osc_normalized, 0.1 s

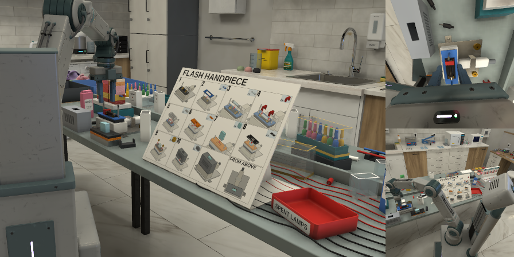R 551 -244 118, -1 1 -100, 35 -94 -1, 37. Base. Camera -893 -50 384, 91 -34 -25, -34 -94 2

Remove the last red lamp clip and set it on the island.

[0.001, 0.000, -0.015, 0.000, 0.000, 0.000, 0.33, 0.000, 0.000, 0.000]
